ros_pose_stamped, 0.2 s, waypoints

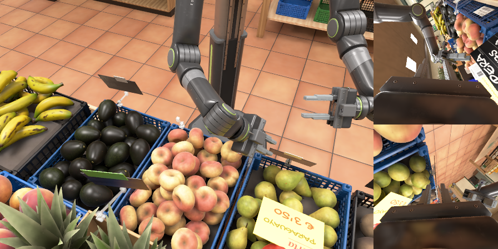R 568 -189 227, 20 72 -66, -61 62 50, 24. L 535 -67 319, -34 -94 4, 49 -21 -84, 40. Camera 941 -562 880, -63 20 -75, 33 94 -2
right_pose: {position: {x: 0.5684, y: -0.1888, z: 0.2274}, orientation: {x: -0.261, y: 0.873, z: 0.349, w: 0.218}}
right_gripper: {position: 0.0238}
left_pose: {position: {x: 0.5347, y: -0.0672, z: 0.3192}, orientation: {x: 0.307, y: 0.622, z: -0.716, w: 0.078}}
left_gripper: {position: 0.0398}

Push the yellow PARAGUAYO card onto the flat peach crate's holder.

right_pose: {position: {x: 0.5736, y: -0.2126, z: 0.2555}, orientation: {x: -0.232, y: 0.881, z: 0.348, w: 0.221}}
right_gripper: {position: 0.0398}
left_pose: {position: {x: 0.5489, y: -0.0557, z: 0.3107}, orientation: {x: 0.241, y: 0.640, z: -0.726, w: 0.075}}
